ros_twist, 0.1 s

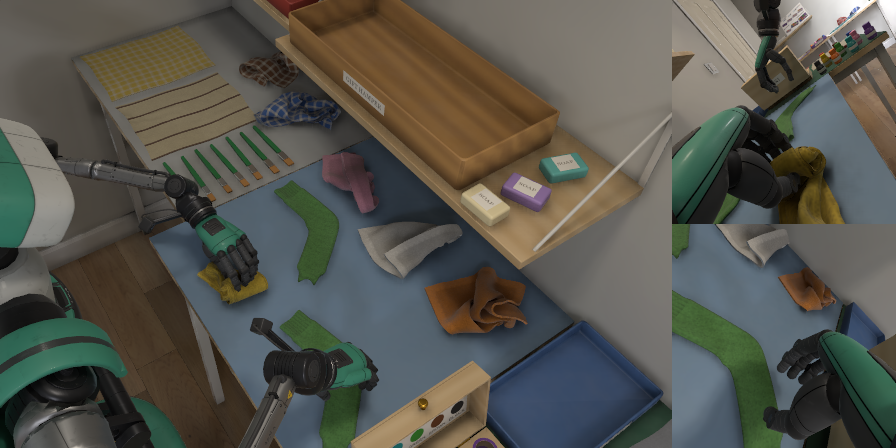R 463 -326 83, 0 0 -100, 99 11 0, 42, tips 15 18 124, 21 75 125, 4 76 125, -13 76 122, -27 78 109. L 436 -1 38, 5 -53 -84, -8 84 -54, 20, tips 15 -30 124, 21 -65 125, 4 -65 125, -13 -65 122, -28 -66 109. Base. Camera 144 -751 1092, 39 54 -75, 82 -58 1

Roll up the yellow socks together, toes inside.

right_twist: {linear: {x: 0.000, y: 0.000, z: 0.000}, angular: {x: 0.00, y: 0.00, z: 0.00}}
right_gripper: {position: 0.043}
right_thumb: {thumb_x: 0.000, thumb_y: 0.000, thumb_z: 0.000}
right_index: {index_x: 0.000, index_y: 0.000, index_z: 0.000}
right_middle: {middle_x: 0.000, middle_y: 0.000, middle_z: 0.000}
right_ring: {ring_x: 0.000, ring_y: 0.000, ring_z: 0.000}
right_little: {little_x: 0.000, little_y: 0.000, little_z: 0.000}
left_twist: {linear: {x: -0.003, y: 0.013, z: -0.006}, angular: {x: 0.30, y: 0.06, z: 0.00}}
left_gripper: {position: 0.029}
left_thumb: {thumb_x: 0.000, thumb_y: 0.036, thumb_z: 0.001}
left_index: {index_x: 0.000, index_y: -0.038, index_z: -0.001}
left_middle: {middle_x: 0.000, middle_y: -0.047, middle_z: 0.000}
left_ring: {ring_x: 0.000, ring_y: -0.058, ring_z: 0.000}
left_little: {little_x: 0.000, little_y: -0.048, little_z: 0.000}
cmd_vel: {linear: {x: 0.000, y: 0.000}, angular: {z: 0.00}}
